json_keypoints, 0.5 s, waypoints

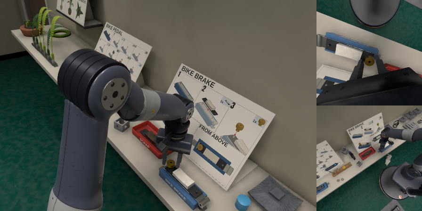R 451 0 70, -1 0 -100, -43 90 0, 36. Base. Camera -43 -302 702, 65 50 -57, 64 -77 6
{"arm": {"points": [451.3, 0.1, 190.1, 462.7, -24.8, 70.0, 438.4, 25.5, 70.3]}, "base": [0.0, 0.0, 0.000]}

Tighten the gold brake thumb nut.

{"arm": {"points": [450.7, -0.1, 190.3, 452.8, -17.1, 70.2, 447.0, 17.7, 70.4]}, "base": [-0.1, -0.2, 0.000]}
